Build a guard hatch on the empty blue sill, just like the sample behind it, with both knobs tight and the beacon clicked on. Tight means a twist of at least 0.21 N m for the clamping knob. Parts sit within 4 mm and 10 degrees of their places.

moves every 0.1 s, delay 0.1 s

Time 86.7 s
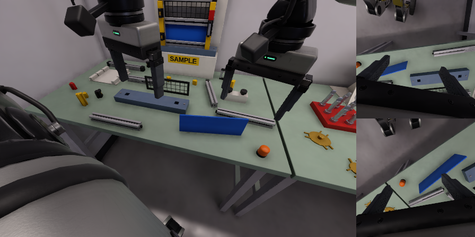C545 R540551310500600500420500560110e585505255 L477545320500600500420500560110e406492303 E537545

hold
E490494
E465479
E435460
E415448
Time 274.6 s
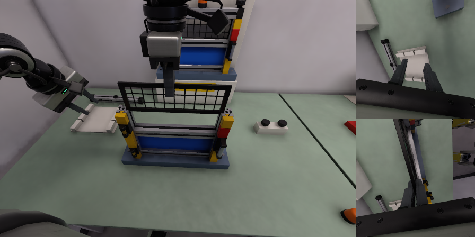C545 R494547316500600499495499400005e558494282 L427574336511591541448540424037e373532260 E515545

R500512500
R500525500
R500532500
R500530500
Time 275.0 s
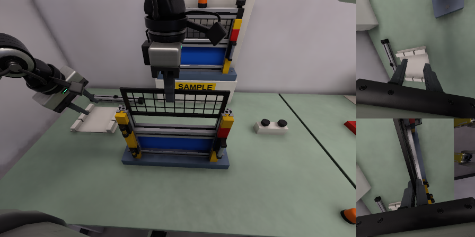C545 R494554316500600499495499400005e559498283 L427574336511591541448540424037e373532260 E515545

R500523500
R500515500
R500510500
R500508500
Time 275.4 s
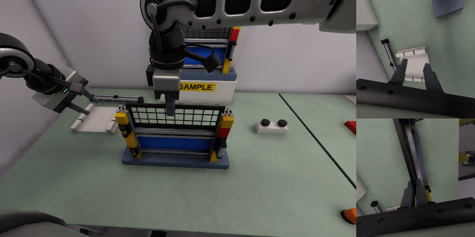C545 R494563316500600499495499400005e559501285 L427574336511591541448540424037e373532260 E515545

R500505500
hold
hold
R500501500500500500512 L500500500500500500511
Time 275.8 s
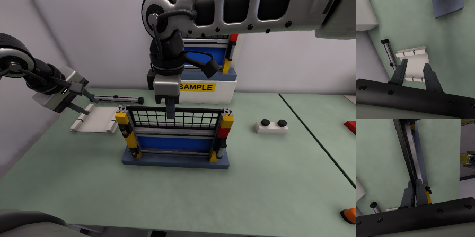C545 R494565316500600499495499400005e559501285 L427574336511591541448540425037e373532260 E515545

hold
hold
hold
R500492500 L501503508499498501500
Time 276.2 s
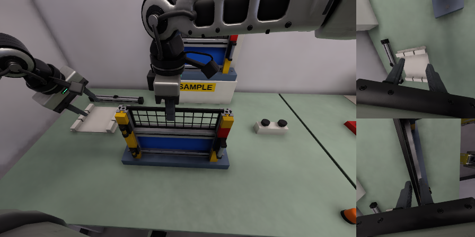C545 R494565316500600499495499400017e559501285 L427574336511591541448540425048e373532260 E515545

R501479500 L502509522498494502500
R512472500 L504514536497490504500
R531475500499500500500 L505517545497488505500
R548482499 L507518549498486505500e526492552
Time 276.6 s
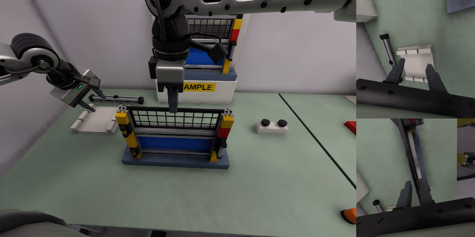C545 R498556316500600500495500400017e561498284 L428579347503592539455536418048e376530270 E515545

R557489498 L507519550498486506500e531493552
R561493498 L506518551498486506500e536495550
R563494499 L505519550498486506500e540498546
R563494499500501499500 L505519550499486506500
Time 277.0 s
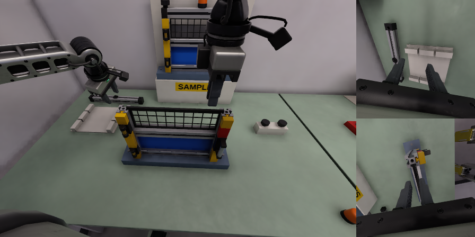C545 R523552315500600499495499400017e580496277 L430587369487593534471529409048e389528293 E515545

R563495498501502499500 L506518551500486507500
R562497499502503499500 L506517548501487507500
R562501500504505499500 L505515541501488506500
R562505500507509498500e536507465 L503510529501491504500
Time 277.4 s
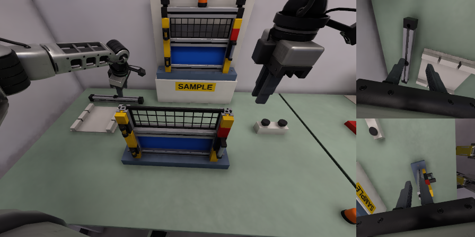C545 R553550315500600503490503401017e604499262 L433595391471592528489525404048e416531313 E515545

R562509501510513498500e534509462 L502505516
R562512501512515498500 L500502506
R562514501512515498500
R561514502513515499500
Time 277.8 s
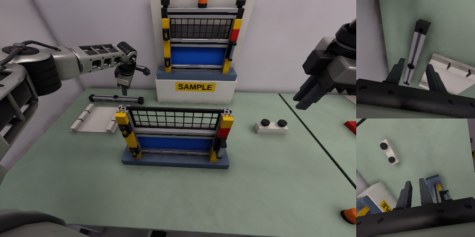C545 R580555315505598519471519406017e618506245 L433597396468591527492526404048e423533316 E515545

R561514502513515501500
R558513501513514501500 L500499500500499500500
R552511501512513501500
R537507501509510501500 L500500500500500500500
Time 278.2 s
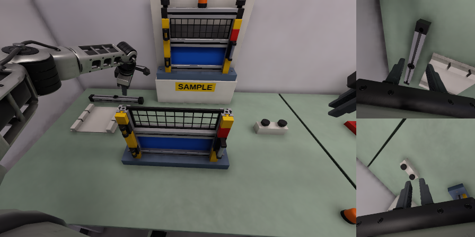C545 R605561316509593536451535420017e626516229 L433597396468591527492526404048e423533316 E515545

R520504501e503505488
R507501501501502500500e500498497
hold
hold
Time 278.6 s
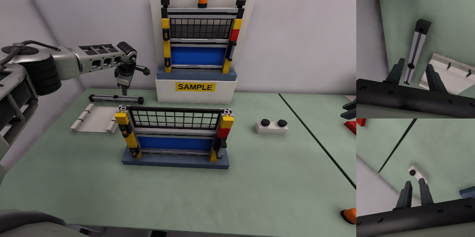C545 R611562316510592539447538424017e626517226 L433597396468591527492526404048e423533316 E515545

hold
L495512504
L491525508
L490532509
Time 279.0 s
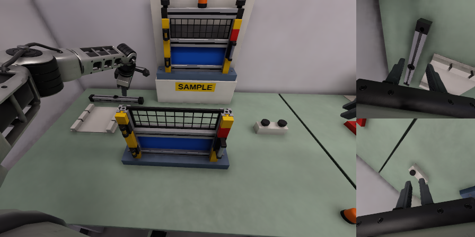C545 R610562316510592539447538424017e626517227 L432600397468591527492526404048e423534316 E515545

L490530509
L491527509
L492524508
L495516505
